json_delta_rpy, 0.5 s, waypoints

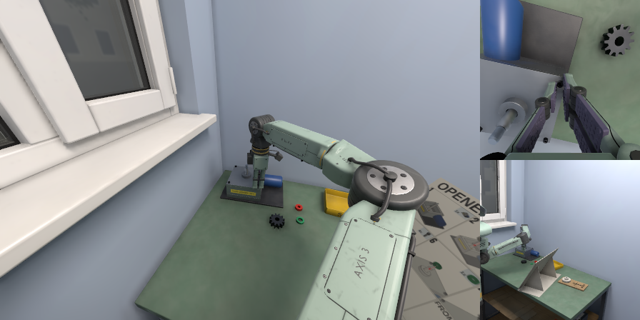R 776 118 103, 0 0 -100, -95 -31 0, 9. Base. Camera 242 27 535, 82 26 -51, 30 -95 0

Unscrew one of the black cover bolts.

{"arm": {"position": {"x": -4.9, "y": -4.8, "z": 0.1}, "rotation": {"roll": -0.1, "pitch": -0.2, "yaw": 62.4}, "grip": 0.06}, "base": {"forward": 0.0, "left": 0.1, "turn_left": 0.0}}
